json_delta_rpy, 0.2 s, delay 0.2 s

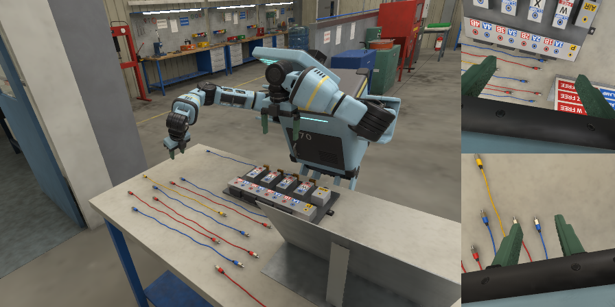R 534 -462 149, -16 -44 -88, -99 11 13, 46. L 432 23 307, 0 0 -100, 0 100 0, 110. Base. Camera 1187 481 686, -65 -61 -45, -64 76 -10

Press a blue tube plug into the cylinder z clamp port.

{"right": {"position": {"x": -0.9, "y": 3.5, "z": -18.6}, "rotation": {"roll": -6.9, "pitch": -0.3, "yaw": 1.8}}}
